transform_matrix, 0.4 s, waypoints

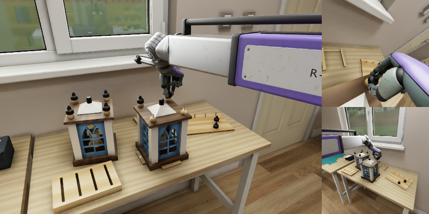R 776 68 231, -2 -1 -100, 66 -75 0, 18, tips 14 32 121, 24 64 123, 6 66 123, -8 29 64, -17 31 58. Base. Camera 84 392 550, 82 -35 -44, -39 -92 1
matrix: 0.752 0.658 -0.019 0.776 0.658 -0.753 -0.015 0.068 -0.024 -0.001 -1.000 0.231; gripper: 0.018; thumb: 0.014 0.032 0.121; index: 0.024 0.064 0.123; middle: 0.006 0.066 0.123; ring: -0.008 0.029 0.064; little: -0.017 0.031 0.058
base: 0.000 0.000 0.000

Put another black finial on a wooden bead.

matrix: 0.974 -0.223 -0.031 0.778 -0.223 -0.975 -0.001 0.067 -0.030 0.008 -1.000 0.230; gripper: 0.003; thumb: 0.016 0.046 0.117; index: 0.023 0.058 0.121; middle: 0.006 0.057 0.120; ring: -0.008 0.029 0.063; little: -0.016 0.031 0.059
